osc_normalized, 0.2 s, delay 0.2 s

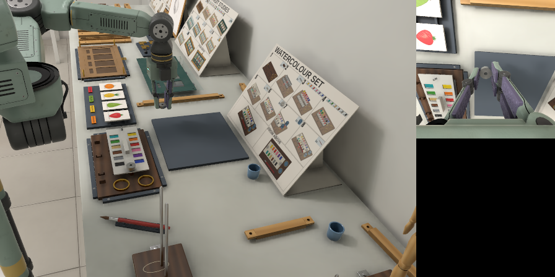R 624 174 90, 1 1 -100, 98 -22 1, 23. Base. Camera 153 -719 667, 49 65 -58, 83 -56 7

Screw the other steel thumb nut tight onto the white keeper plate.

[-0.286, -0.015, 0.002, -0.001, -0.003, 0.440, 0.74, 0.000, 0.000, 0.000]
